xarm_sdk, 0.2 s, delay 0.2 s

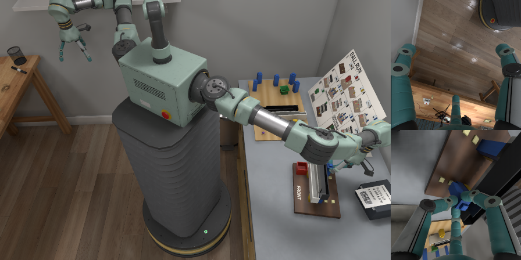R 211 -643 105, -20 35 -91, -41 82 40, 11, tips 0 -4 145, 17 9 145, -15 9 146. L 49 607 280, 0 0 -100, 0 -100 0, 142, tips 0 82 147, 71 -41 147, -71 -41 147. Base. Camera -608 -653 1170, 49 42 -77, 58 -81 -7
right.set_servo_cartesian([211.3, -643.4, 104.5, 156.2, -0.9, -153.1])
right.set_gripper_position(68)
right.move_thumb(0.0, -4.3, 144.5)
right.move_index(16.9, 8.9, 145.3)
right.move_middle(-15.3, 8.7, 146.0)
left.set_servo_cartesian([49.4, 606.6, 280.1, 179.9, 0.2, -0.1])
left.set_gripper_position(850)
left.move_thumb(0.0, 82.0, 146.6)
left.move_index(71.1, -41.1, 146.5)
left.move_middle(-71.1, -41.0, 146.5)
base.move(0.0, 0.0, 0.0)

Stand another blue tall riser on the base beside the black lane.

right.set_servo_cartesian([209.3, -638.3, 89.7, 156.5, -0.6, -153.2])
right.set_gripper_position(0)
right.move_thumb(0.0, -2.3, 143.4)
right.move_index(-2.1, 5.4, 136.4)
right.move_middle(3.7, 4.7, 137.0)
left.set_servo_cartesian([49.2, 606.3, 280.3, 179.9, 0.1, -0.1])
